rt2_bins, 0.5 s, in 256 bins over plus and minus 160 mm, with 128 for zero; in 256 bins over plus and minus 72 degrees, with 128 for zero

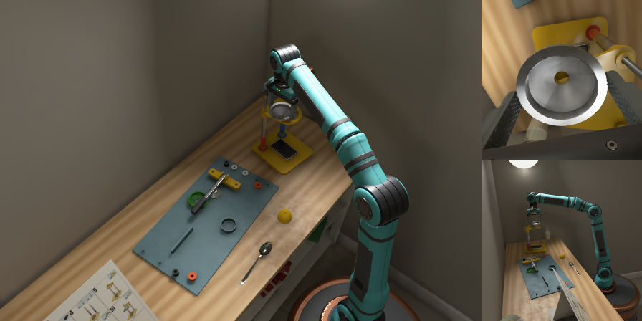R 716 -31 299, -2 -2 -100, 96 28 -2, 93. Base. Camera -181 640 1347, 56 -31 -77, -49 -87 0

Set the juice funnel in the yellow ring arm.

0 137 106 110 129 126 124 70 128 128 128
